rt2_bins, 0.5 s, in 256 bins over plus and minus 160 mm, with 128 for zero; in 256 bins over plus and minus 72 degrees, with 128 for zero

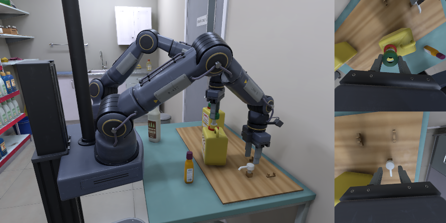R 562 -304 97, 0 0 -100, -19 -98 0, 44. L 516 -103 219, 0 0 -100, -80 -60 0, 43. Base. Camera -13 -802 522, 37 87 -32, 92 -39 0

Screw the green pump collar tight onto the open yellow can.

0 128 128 128 128 128 128 153 127 128 119 128 128 128 171 128 128 128
